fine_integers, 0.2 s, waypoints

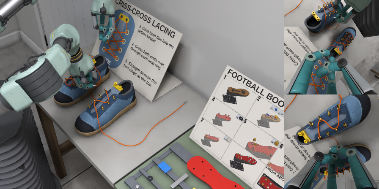R 478 92 128, 27 9 -96, -90 37 -22, 9, tips 0 24 111, 5 4 144, -6 4 144. L 528 247 228, -15 -35 -92, -86 -41 30, 21, tips 0 -28 103, 12 -7 147, -12 -6 147. Base. Camera 543 -878 1000, 9 71 -70, 99 -13 0
47820,9180,12812,-16124,23586,-1116,895,0,2411,11066,500,398,14382,-578,381,14384,52819,24667,22797,23535,-14261,783,2108,0,-2840,10264,1211,-685,14687,-1172,-629,14669,0,0,0

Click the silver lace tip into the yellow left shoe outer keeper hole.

48658,8996,14597,-17991,21675,1531,1118,0,2401,11037,-800,398,13682,722,481,13684,52870,21108,22637,22141,-13886,1221,2118,0,-2840,10062,1199,-689,14690,-1161,-630,14673,-9,2,-6
